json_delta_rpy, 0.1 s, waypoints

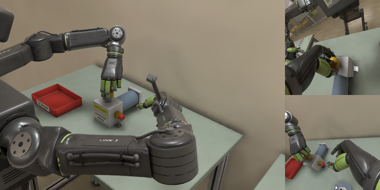R 493 -162 169, -1 82 -57, 100 1 0, 17, tips 15 24 124, 15 69 125, 6 44 74, -10 40 66, -21 39 60. L 498 23 134, 1 0 -100, 83 56 1, 40, tips 15 -18 125, 25 -73 126, 6 -73 126, -10 -40 66, -21 -39 60. Base. Camera -223 -738 755, 66 54 -51, 65 -76 5

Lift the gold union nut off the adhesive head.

{"right": {"position": {"x": 0.1, "y": 0.4, "z": -0.3}, "rotation": {"roll": 0.4, "pitch": 0.2, "yaw": -0.6}, "grip": 0.17, "thumb": {"thumb_x": -0.2, "thumb_y": 0.2, "thumb_z": -0.7}, "index": {"index_x": -0.2, "index_y": -0.3, "index_z": 0.0}, "middle": {"middle_x": -0.1, "middle_y": 0.0, "middle_z": 0.1}, "ring": {"ring_x": 0.2, "ring_y": 0.1, "ring_z": 0.3}, "little": {"little_x": 0.2, "little_y": 0.0, "little_z": 0.1}}, "left": {"position": {"x": 0.8, "y": 1.1, "z": -0.5}, "rotation": {"roll": -0.1, "pitch": 0.1, "yaw": 2.8}, "grip": 0.24, "thumb": {"thumb_x": 1.0, "thumb_y": -20.0, "thumb_z": -5.0}, "index": {"index_x": -2.1, "index_y": 12.9, "index_z": -3.5}, "middle": {"middle_x": 0.0, "middle_y": 9.0, "middle_z": -3.5}, "ring": {"ring_x": 0.0, "ring_y": -0.1, "ring_z": -1.5}, "little": {"little_x": 0.0, "little_y": 0.0, "little_z": -2.0}}, "base": {"forward": 0.4, "left": 0.4, "turn_left": 0.0}}
